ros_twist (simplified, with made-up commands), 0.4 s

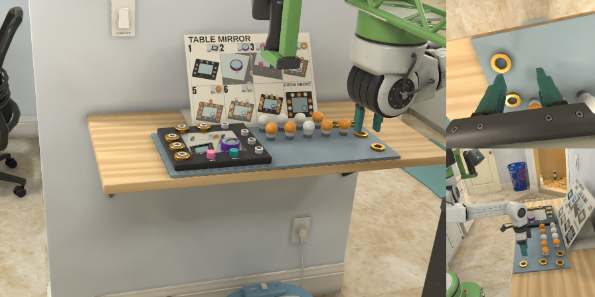R 732 -232 77, 0 0 -100, 0 100 0, 51. Base. Camera -710 668 730, 87 -28 -41, -28 -96 5

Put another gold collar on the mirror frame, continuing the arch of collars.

twist: {linear: {x: -0.031, y: -0.075, z: -0.083}, angular: {x: 0.00, y: 0.00, z: 0.00}}
gripper: {position: 0.051}
cmd_vel: {linear: {x: 0.000, y: 0.000}, angular: {z: 0.000}}
